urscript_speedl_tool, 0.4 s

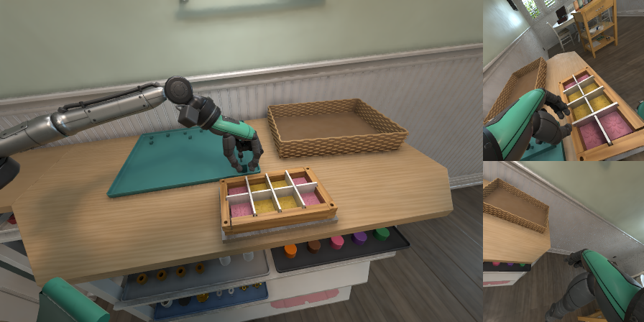R 471 93 99, 0 100 0, 39 0 92, 96, tips 15 -12 123, 21 106 124, 4 106 125, -13 107 122, -28 104 102. L -13 290 339, 7 99 -13, -98 5 -21, 15, tips 15 -32 124, 24 -62 125, 6 -62 125, -10 -40 66, -21 -40 59. Base. Head 23 29. Camera 387, -5 63 78, 100 8 0

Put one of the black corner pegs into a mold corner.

speedl(in_tool([0.000, 0.000, 0.000, 0.00, 0.00, 0.00]), a=5) # right
rq_move(0) # right
set_thumb([0.000, 0.000, 0.000]) # right
set_index([0.000, 0.000, 0.000]) # right
set_middle([0.000, 0.000, 0.000]) # right
set_ring([0.000, 0.000, 0.000]) # right
set_little([0.000, 0.000, 0.000]) # right
speedl(in_tool([-0.033, 0.000, 0.000, -0.01, -0.10, 0.03]), a=5) # left
rq_move(216) # left
set_thumb([0.000, 0.000, 0.000]) # left
set_index([0.000, 0.000, 0.000]) # left
set_middle([0.000, 0.000, 0.000]) # left
set_ring([0.000, 0.000, 0.000]) # left
set_little([-0.001, 0.003, 0.001]) # left
set_base([0.000, 0.000, 0.000])
set_head([0.00, 0.00])
